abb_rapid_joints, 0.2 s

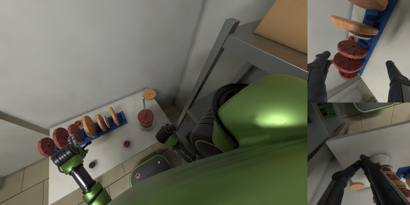R joints -19 -36 131 -43 -94 -60, 296 -244 122, 36 -1 -93, 11 99 3, 0, tips 0 1 147, 12 11 156, -12 11 156. L joints 16 -13 123 0 -100 0, 477 335 182, 74 22 -64, -61 -18 -77, 126, tips 0 75 145, 12 -74 147, -12 -74 147. Torso joints 647. Base. Head -29 56. Camera 94 -34 922, 50 -27 -83, -48 -88 0
T_ROB_R: MoveAbsJ [-19.2,-36.5,130.7,-43.1,-94.3,-60.2], vmax, fine, tool0;
T_ROB_R: g_MoveTo 0.0;
T_ROB_R: Set_thumb [0.0,1.2,147.4];
T_ROB_R: Set_index [11.5,11.3,156.1];
T_ROB_R: Set_middle [-11.5,10.7,155.5];
T_ROB_L: MoveAbsJ [16.0,-13.2,123.4,-0.1,-99.6,0.2], vmax, fine, tool0;
T_ROB_L: g_MoveTo 126.1;
T_ROB_L: Set_thumb [0.0,75.2,145.4];
T_ROB_L: Set_index [11.5,-74.1,146.5];
T_ROB_L: Set_middle [-11.5,-74.1,146.5];
Set_torso [647.3];
Set_base [0.0,0.0,0.0];
Set_head [-28.6,55.6];

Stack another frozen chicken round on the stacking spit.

T_ROB_R: Set_thumb [0.0,-4.8,147.4];
T_ROB_R: Set_index [11.5,10.6,155.1];
T_ROB_R: Set_middle [-11.5,9.9,155.7];
Set_base [0.0,0.2,0.0];
